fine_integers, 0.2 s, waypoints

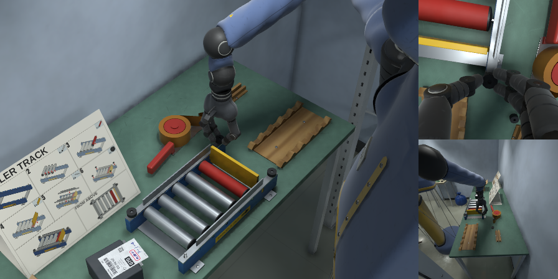R 525 -535 93, 0 0 -100, 91 -41 0, 18, tips 0 -21 176, 15 18 177, -15 21 178. Base. Camera 296 779 1460, 14 -68 -72, -98 -20 1
52466,-53459,9283,-26380,-17060,35,1750,0,-2076,17634,1517,1779,17724,-1517,2069,17833,0,0,0

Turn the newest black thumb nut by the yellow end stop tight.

52573,-53574,9311,-28260,-13871,91,363,0,-1876,17534,1517,1679,17624,-1517,1869,17733,-7,-2,-6
